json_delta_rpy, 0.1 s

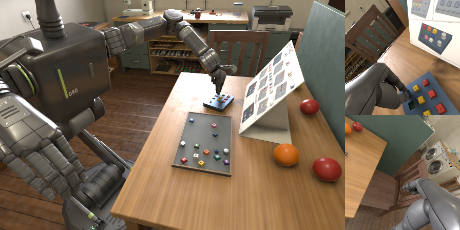R 408 -295 289, 0 0 -100, 100 0 0, 96, tips 15 -12 123, 21 106 124, 4 106 125, -13 107 122, -28 104 102. L 447 495 40, 1 0 -100, -9 -100 -1, 0, tips 14 -38 125, 17 -51 125, 6 -43 72, -10 -40 64, -21 -40 58. Camera 704 -387 560, -42 68 -60, 87 50 -4

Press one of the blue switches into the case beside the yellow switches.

{"right": {"position": {"x": 0.8, "y": 1.0, "z": -0.1}}, "left": {"position": {"x": 2.2, "y": -3.3, "z": 8.2}, "rotation": {"roll": -0.1, "pitch": 0.1, "yaw": -0.2}, "thumb": {"thumb_x": -0.3, "thumb_y": 1.5, "thumb_z": 0.0}, "little": {"little_x": -0.3, "little_y": 1.1, "little_z": 0.1}}}
